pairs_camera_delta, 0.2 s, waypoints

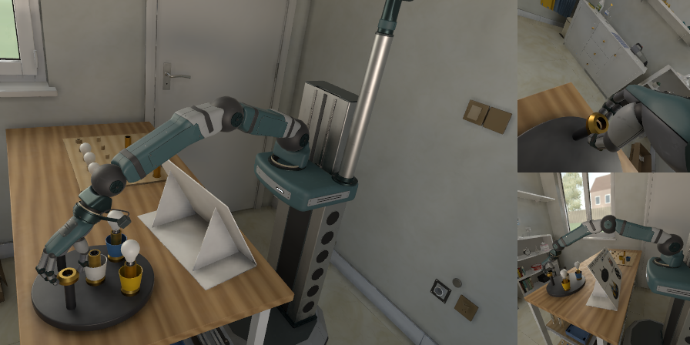R -440 233 893, -14 88 45, -70 23 -68, 40, tips 16 19 124, 21 75 125, 4 73 125. Base. Camera 796, 14 -88 -44

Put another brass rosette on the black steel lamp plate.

position x=-2 y=+16 z=+8 rotation rx=+0.2 ry=+0.1 rz=-0.2 grip=-15 thumb thumb_x=+1 thumb_y=+16 thumb_z=-3 index index_x=-1 index_y=-11 index_z=-2 middle middle_x=+0 middle_y=-6 middle_z=-2 | base forward=+0 left=+0 turn_left=+0.0
